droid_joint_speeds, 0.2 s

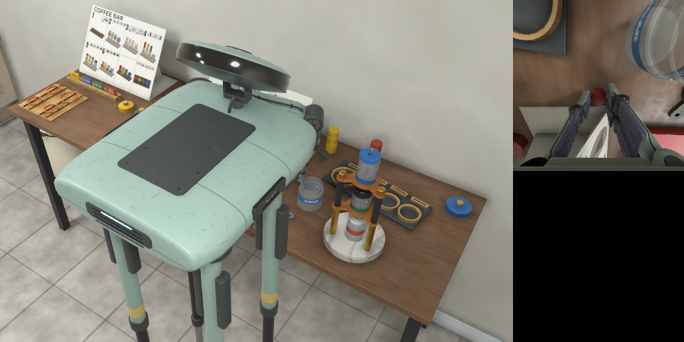R joints -67 103 94 132 -94 -84 -154, 581 34 40, 0 10 -99, -100 0 0, 24. Torso joints 607. Base. Camera -654 -571 1253, 63 40 -66, 55 -84 2

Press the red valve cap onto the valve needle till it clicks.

[-0.03, 0.05, -0.14, -0.01, -0.13, -0.07, 0.03, 0.90, 0.000, 0.000, 0.000, 0.00]
